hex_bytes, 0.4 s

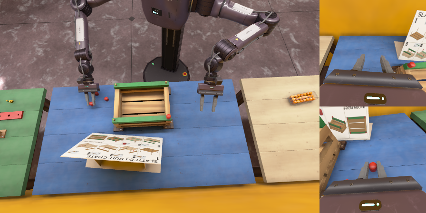R -428 932 370, 4 55 -83, -100 1 -5, 23. L 225 750 267, -6 57 -82, -100 0 8, 46. Base. Camera 975, -1 94 35, 100 1 0

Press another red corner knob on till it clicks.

B75571846800800800FFF80080180480080080095A800800800
